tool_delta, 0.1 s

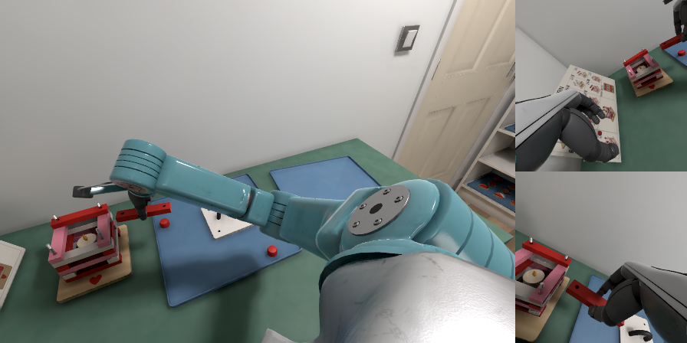R -260 414 401, -20 98 -4, -24 0 97, 8, tips 15 31 124, 16 62 125, 7 45 63. L -385 334 65, 0 100 -1, 77 0 -64, 50, tips 15 -14 124, 21 -79 125, 4 -79 125. Base. Head -59 37. Camera 559, 0 60 80, 100 0 0

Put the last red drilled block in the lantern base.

R551487497503501484492t501515495i502486495m500500500 L500500500500500500499t500500500i500500500m500500500 B500500500 E501500
